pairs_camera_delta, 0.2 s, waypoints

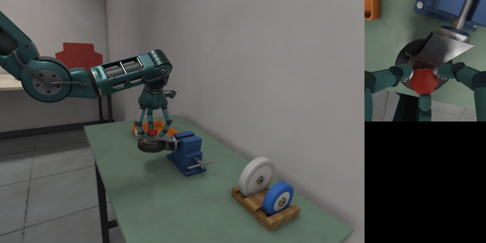R -103 35 726, -6 93 35, 30 35 -89, 44, tips 0 -31 152, 26 15 152, -26 15 152. Base. Camera 446, 6 -93 -36

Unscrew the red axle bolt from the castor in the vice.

position x=-1 y=+0 z=+0 rotation rx=-1.4 ry=+26.2 rz=+9.8 grip=+1 thumb thumb_x=+0 thumb_y=+0 thumb_z=+1 index index_x=+0 index_y=+1 index_z=+1 middle middle_x=+0 middle_y=+1 middle_z=+1 | base forward=+0 left=+0 turn_left=+0.0
